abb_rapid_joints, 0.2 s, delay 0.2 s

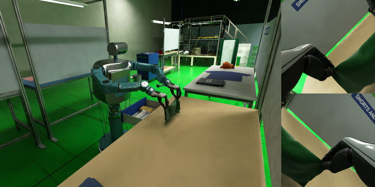R joints 88 28 -81 74 30 -49 60, 747 -158 963, 40 3 -91, 91 6 40, 0, tips 15 37 125, 22 49 125, 7 52 126. L joints 97 12 -95 64 33 -50 73, 748 48 966, 40 -3 -91, -91 7 -41, 0, tips 15 -35 124, 21 -48 125, 4 -45 124. Torso joints 255. Base. Camera 1232 -1056 1435, -59 74 -34, 79 61 -3
T_ROB_R: MoveAbsJ [88.3,28.5,-80.8,73.7,30.3,-48.7,59.9], vmax, fine, tool0;
T_ROB_R: g_MoveTo 0.0;
T_ROB_R: Set_thumb [15.3,36.6,124.6];
T_ROB_R: Set_index [21.7,49.4,125.4];
T_ROB_R: Set_middle [7.4,51.6,125.6];
T_ROB_L: MoveAbsJ [96.9,12.2,-95.4,64.0,32.7,-50.1,73.0], vmax, fine, tool0;
T_ROB_L: g_MoveTo 0.0;
T_ROB_L: Set_thumb [14.9,-34.8,124.1];
T_ROB_L: Set_index [21.3,-47.8,124.8];
T_ROB_L: Set_middle [4.4,-45.4,124.5];
Set_torso [254.6];
Set_base [0.0,0.0,0.0];

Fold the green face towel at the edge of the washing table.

T_ROB_R: MoveAbsJ [86.2,29.9,-82.6,76.4,24.4,-47.6,65.3], vmax, fine, tool0;
T_ROB_R: Set_thumb [20.2,75.7,103.1];
T_ROB_R: Set_index [17.5,23.6,110.7];
T_ROB_R: Set_middle [5.0,38.2,117.6];
T_ROB_L: MoveAbsJ [94.0,13.0,-95.9,66.5,26.0,-50.6,78.5], vmax, fine, tool0;
T_ROB_L: Set_thumb [20.4,-72.4,104.8];
T_ROB_L: Set_index [17.1,-22.3,109.7];
T_ROB_L: Set_middle [5.4,-34.3,117.1];
Set_base [-0.1,0.1,0.0];
